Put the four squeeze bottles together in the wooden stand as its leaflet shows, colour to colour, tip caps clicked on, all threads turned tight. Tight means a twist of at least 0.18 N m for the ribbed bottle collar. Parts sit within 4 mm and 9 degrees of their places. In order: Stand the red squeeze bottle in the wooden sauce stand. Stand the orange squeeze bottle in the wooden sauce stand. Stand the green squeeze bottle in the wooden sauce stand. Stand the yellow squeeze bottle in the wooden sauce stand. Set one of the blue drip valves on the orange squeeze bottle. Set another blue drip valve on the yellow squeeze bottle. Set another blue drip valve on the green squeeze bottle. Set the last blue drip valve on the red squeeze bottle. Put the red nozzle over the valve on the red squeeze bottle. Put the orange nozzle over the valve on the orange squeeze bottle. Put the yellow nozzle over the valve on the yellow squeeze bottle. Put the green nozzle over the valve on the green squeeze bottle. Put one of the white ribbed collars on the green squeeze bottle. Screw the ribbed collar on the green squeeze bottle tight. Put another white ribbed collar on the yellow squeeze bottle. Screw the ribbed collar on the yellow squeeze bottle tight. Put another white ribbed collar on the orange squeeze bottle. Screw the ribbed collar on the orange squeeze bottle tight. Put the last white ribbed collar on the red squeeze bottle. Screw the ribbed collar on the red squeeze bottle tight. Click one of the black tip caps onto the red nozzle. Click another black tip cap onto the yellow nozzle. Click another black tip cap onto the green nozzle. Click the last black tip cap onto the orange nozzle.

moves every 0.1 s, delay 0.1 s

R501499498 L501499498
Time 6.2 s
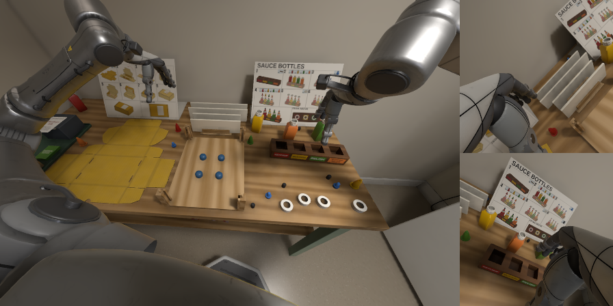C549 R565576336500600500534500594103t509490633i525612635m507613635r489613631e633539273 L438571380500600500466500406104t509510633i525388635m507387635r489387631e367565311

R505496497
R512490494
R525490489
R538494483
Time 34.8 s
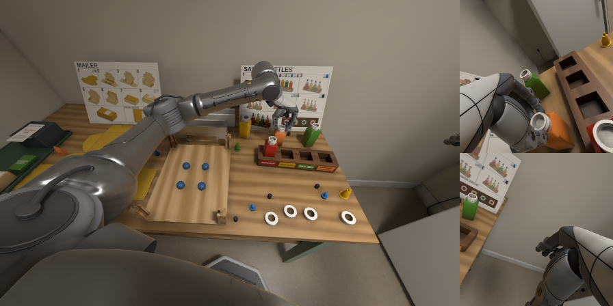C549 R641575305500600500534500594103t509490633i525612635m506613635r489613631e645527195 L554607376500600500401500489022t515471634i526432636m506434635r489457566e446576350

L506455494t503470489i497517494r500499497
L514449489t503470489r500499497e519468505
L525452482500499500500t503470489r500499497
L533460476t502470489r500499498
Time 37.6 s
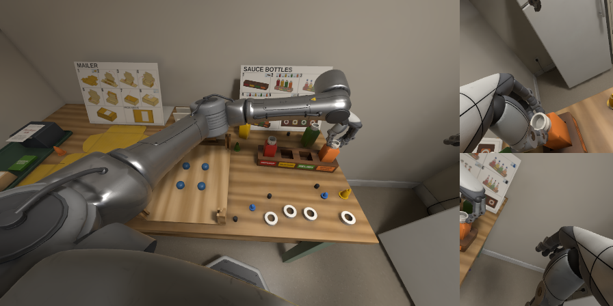C549 R641575305500600500534500594103t509490633i525612635m506613635r489613631e645527196 L596606349502600499401502488022t515471634i526432636m506434635r489453560e482573343

Lt501470489
L499499499t500470490i498517494
Lt500471490
Lt500477493i498513496m500511495
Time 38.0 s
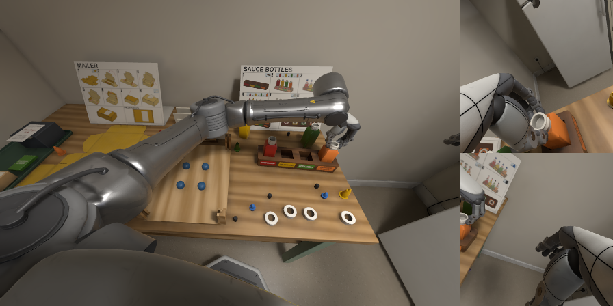C549 R641575306500600500534500594103t509490633i525612635m506613635r489613631e645527196 L596606349503600499401502488022t515471634i527432636m506434635r489453560e482573343

Lt500492499i498504499m500504499
Lt500501500i499499500m500499500
hold
L498499499i500499500m500499500
Lt500500499i499499500m500499500
Lt500502500i499497500m500497500
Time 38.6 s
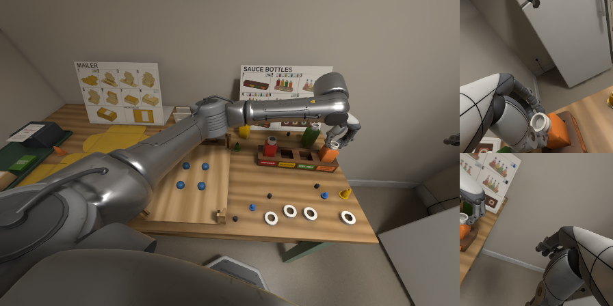C549 R641575306500600500534500594103t509490633i525612635m506613635r489613631e645527196 L596606349502600499401502488027t515473634i526430636m506431636r489453560e482573343

Lt499506500i499492499m500491499r500501503
Lt499508500i500489499m500488499r500501506
Lt499509500i500489499m500488500r500501506
Lt499508500i500492500m500491500r500501506
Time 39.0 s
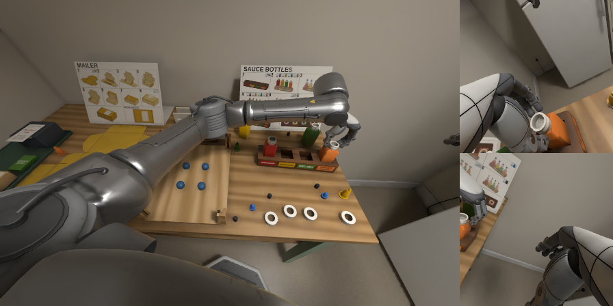C549 R641575306500600500534500594103t509490633i525612635m506613635r489613631e645527196 L596606349503600499401502488046t513481634i525419635m506419635r489454566e482573343

Lt499504500r500502505
Lt500501500
L499496500t500499500r500501502
L498487503500499500500
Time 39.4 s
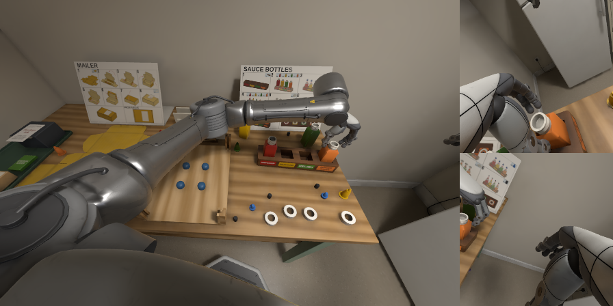C549 R641575306500600500534500594103t509490633i525612635m506613635r489613631e645527196 L596606349503600499401502488054t513485634i525415635m507414635r489456571e482573343

L497479508500498500500
L495480519500494500500
L493487530500490501500
L492493540501485501500
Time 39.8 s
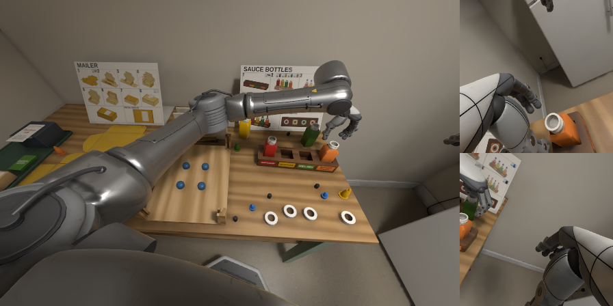C549 R641575306500600500534500594103t509490633i525612635m506613635r489613631e645527196 L594599356502600499402502480053t513484634i525415635m507414635r489457571e482568344

L491497545501483501500
L491500544501484501500
L492502538501487501500
L494505528501492501500
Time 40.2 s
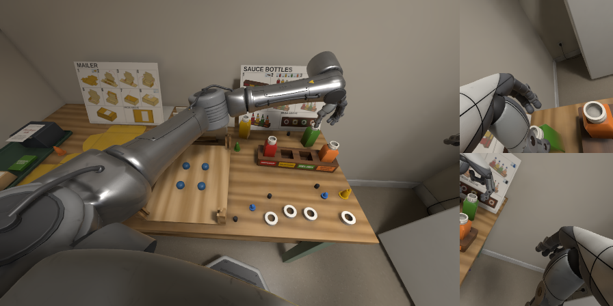C549 R641575305500600500534500594103t509490633i525612635m506613635r489613631e645527196 L592599374500600499409500459053t513484634i525415635m506414635r489457571e483566344

L496507517501496500500
L497505507
hold
hold
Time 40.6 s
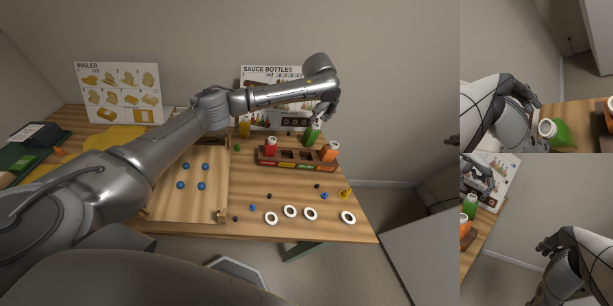C549 R641575305500600500534500594103t509490633i525612635m506613635r489613631e645527195 L591602379500600500410500456053t513484634i525415635m506414635r489457571e484566344

L499499499
L499501499t500498500i500502500m500502500
L499508499t501495500i500505500m500505500
L498515499
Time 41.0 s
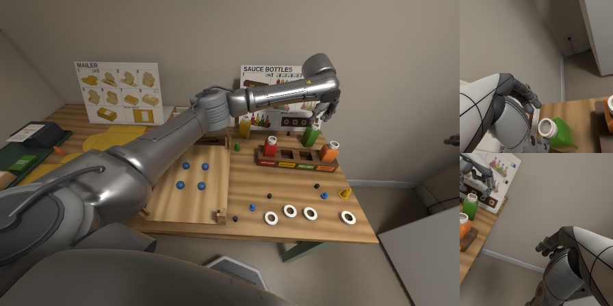C549 R641575305500600500534500594103t509490633i525612635m506613635r489613631e645527196 L591603379500600500410500456050t513482634i525417635m506417635r489457571e484567344

L498516499t501496500i500505500m500504500
L498512499t501496500i500505500m500504500
L499506499i500505500m500504500
Lt500497500i500505500m500504500
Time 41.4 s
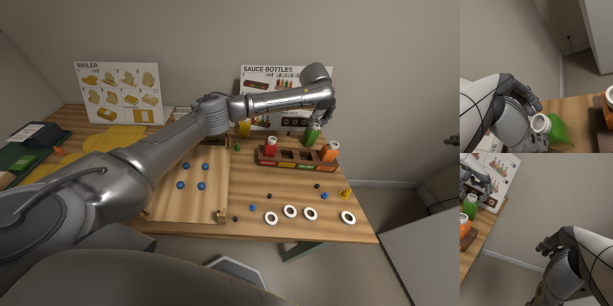C549 R641575305500600500534500594103t509490633i525612635m506613635r489613631e645527196 L591609379500600500410500456037t514477634i525424635m506423635r489457571e483571343

Lt500497500i500505500m500504500
Lt501497500i500505500m500504500
Lt501497500i500505500m500504500
Lt501496500i500505500m500504500
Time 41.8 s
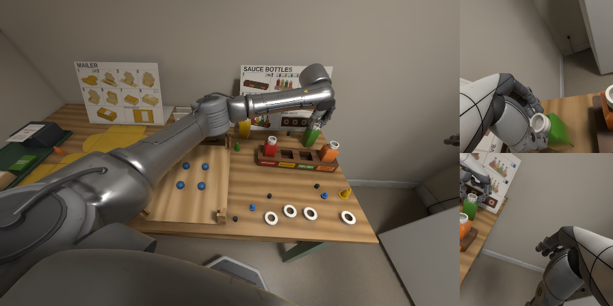C549 R641575305500600500534500594103t509490633i525612635m506613635r489613631e645527196 L591609379500600500410500456030t514474634i525429636m506427635r489457571e483571343

Lt500501500i500505500m500504500
Li500501500m500504500
Lm500504500
Lm500504500
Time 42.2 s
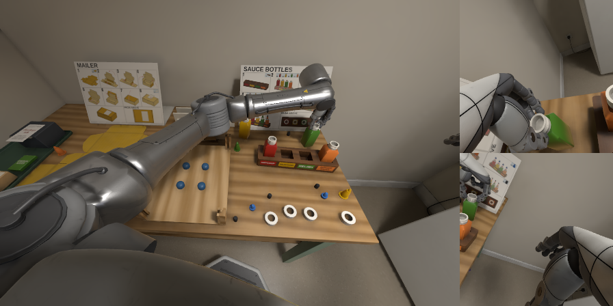C549 R641575305500600500534500594103t509490633i525612635m506613635r489613631e645527196 L591609379500600500410500456027t514476634i525431636m506433635r489457571e483571343

Lm500504500
Lt501492499i500505499m500502499
Lt502481496i499510497m500506497r500500497
Lt503472492i498514495m500511494
Lt502479494i498511496m500509495r500500497
Lt502479494i498512496m500510496r500500497
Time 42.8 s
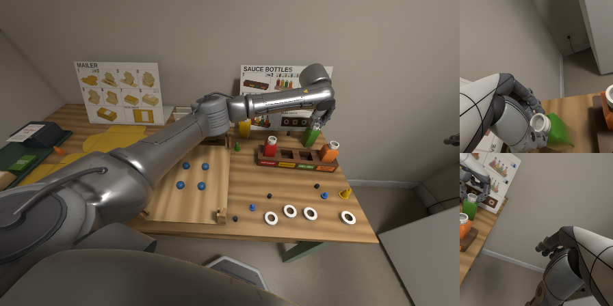C549 R641575305500600500534500594103t509490633i525612635m506613635r489613631e645527196 L591609379500600500410500456023t515473634i526433635m507434634r489456568e483571343

Lt502479494r500500497
Lt502479494r500500497
Lt502479494m499510496r500499497
Lt502479494r500499497
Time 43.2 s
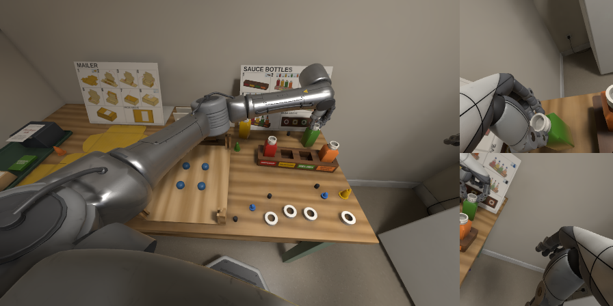C549 R641575305500600500534500594103t509490633i525612635m506613635r489613631e645527196 L591609379500600500410500456023t515473634i526433635m507434635r489456565e483571343

Lt502478494r500499497
L498496499t502478494
L498483499500501500500t502478494r500499498
L498468498500502500500t502478494e503480502
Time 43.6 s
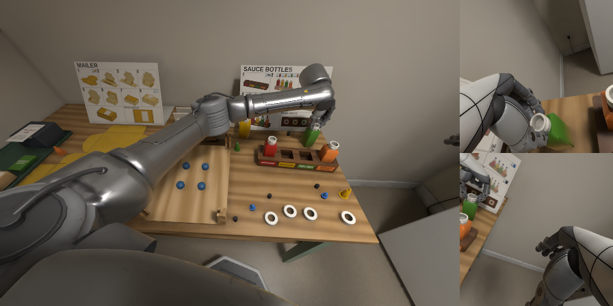C549 R641575305500600500534500594103t509490633i525612635m506613635r489613631e645527195 L591607379500600500410500456023t515473634i526433635m507434635r489455561e483570343

L496454493500504500500t502477493i498513496m500511495r500498499e501472504
L493447486500507500500t502474492i498514495m499512495e498470505
L488448477500509500500t503471491i497516495m499514494
L484456468500510500500t503470490
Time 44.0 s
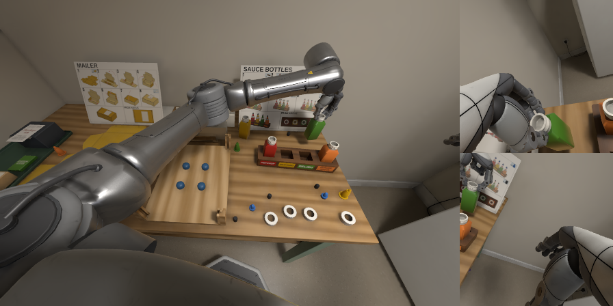C549 R641576305500600500534500594103t509490633i525612635m506613635r489613631e645527195 L589590375500600500407500463022t515472634i526434635m506434635r489453560e480559346

L479470460500509500500t503470489i497516494
L478483455499509500500t503470490
L480499459499509501500t503470490
L484512467499507501500t502470490
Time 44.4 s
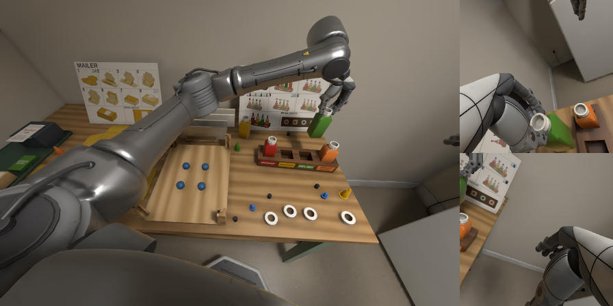C549 R641575305500600500534500594103t509490633i525612635m506613635r489613631e645527196 L581580357501600501403501477022t515472634i526434636m506434635r489453560e472559349

L488525478499506501500t503470489
L493532486499505500500t503470489
L496530493499503500500t503470489
L498521497499502500500t502470490
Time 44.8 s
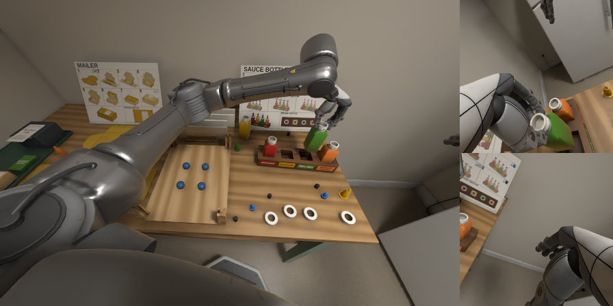C549 R641576305500600500534500594103t509490633i525612635m506613635r489613631e645527196 L578590351500600501401500483022t515472634i526434636m506434635r489453560e468568349

L498510498t502470490
Lt502470490
Lt502470490
Lt502470490
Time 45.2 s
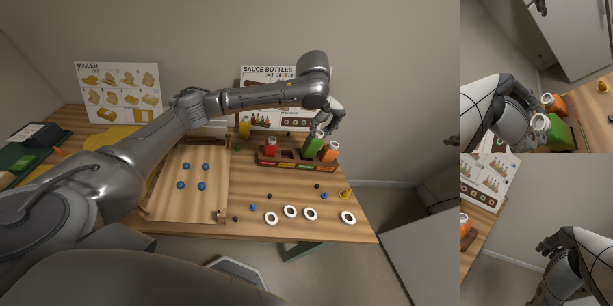C549 R641575305500600500534500594103t509490633i525612635m506613635r489613631e645527196 L578595351500600500401500484022t515472634i526434636m506434635r489453560e467569349

L499500500t502470490
L499504500500499500500t502470490e501499500
L499508499t502470490
L498511499500499500500t502470490
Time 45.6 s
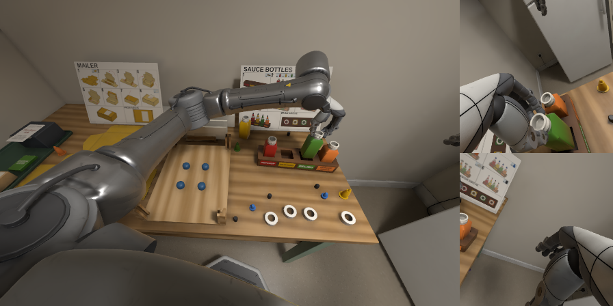C549 R641576305500600500534500594103t509490633i525612635m506613635r489613631e645527196 L578597351500600500401500483022t515472634i526434636m506434635r489453560e467570349

L498514499t502470490
L499515499t502470490
L499515499t502470490
L499515499t502470490
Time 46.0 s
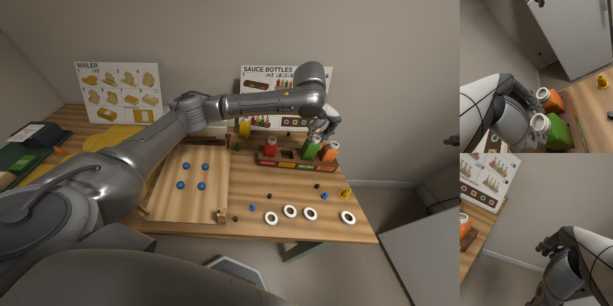C549 R641575305500600500534500594103t509490633i525612635m506613635r489613631e645527196 L578602351500600500401500483022t515472634i526434636m506434635r489453560e467574348

L498512499t502470490
L498506499t502470490
Lt502470490
Lt502470490
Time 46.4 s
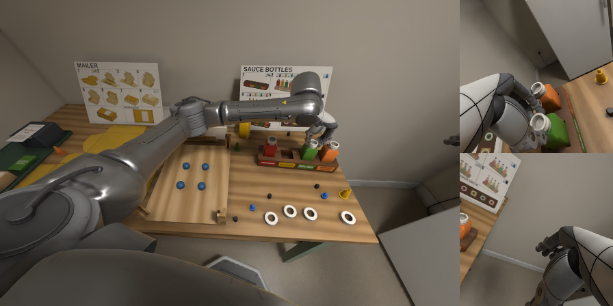C549 R641575305500600500534500594103t509490633i525612635m506613635r489613631e645527196 L578607351500600500401500483022t515472634i526434635m506434635r489453560e466576348

Lt502470490
Lt501478494i497512496m500510496
Lt500494499i499503499m500503499
Lt500501500i500499500m500499500
hold
Li500499500m500499500
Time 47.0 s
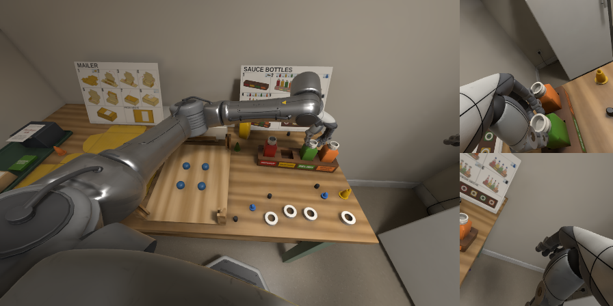C549 R641576306500600500534500594103t509490633i525612635m506613635r489613631e645527196 L578607351500600500401500483026t514475634i526432636m506433635r489453560e466576348

Lt500500499i500499500m500499500
Lt500502500i500497500m500496500
Lt499505500i500491500m500489500r500502504
Lt499508500i500489500m500484500r500501505
Lt499508500i500488500m500485500r500501506
Lt499507500i500491500r500501506
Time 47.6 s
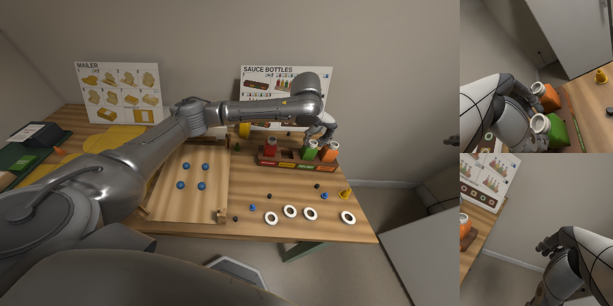C549 R641576306500600500534500594103t509490633i525612635m506613635r489613631e645527196 L578607351500600500401500483044t513481634i526422636m506420635r489454564e466576348

Lt500503500m500497500r500501505
Lt500500501r500502504
L498496500t500499500i499499500
L496487501
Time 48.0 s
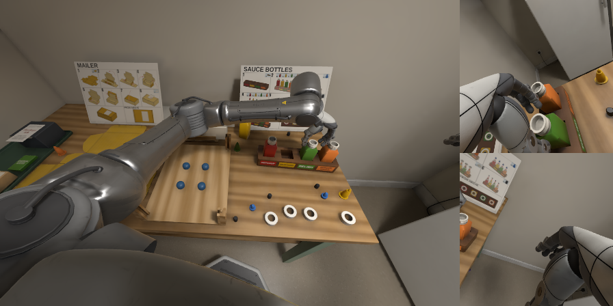C549 R641575305500600500534500594103t509490633i525612635m506613635r489613631e645527196 L578607351500600500401500483054t513485634i526415636m506414635r489457571e466576348

L492479504
L482480510
L472485518
L463493525
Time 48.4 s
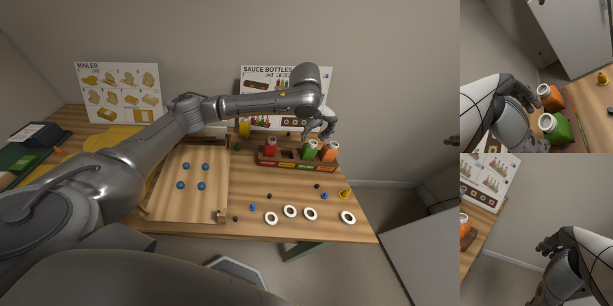C549 R641576306500600500534500594103t509490633i525612635m506613635r489613631e645527196 L573600354500600500401500483054t513484634i525415636m506414635r489457571e460572350

L458497529
L455499530500499500500
L455498529
L456499529
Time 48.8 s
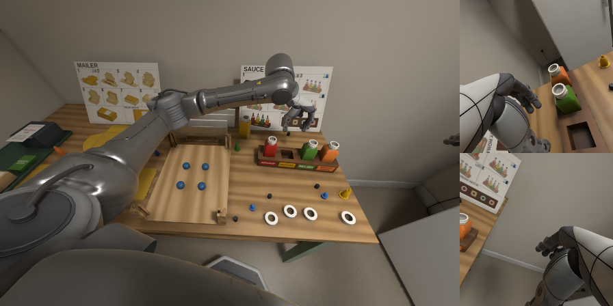C549 R641575305500600500534500594103t509490633i525612635m506613635r489613631e645527195 L554599368500600500402501482054t513484634i525415636m506414635r489457571e444572351

L456499529
L455499530
L455499530500499500500
L456500529
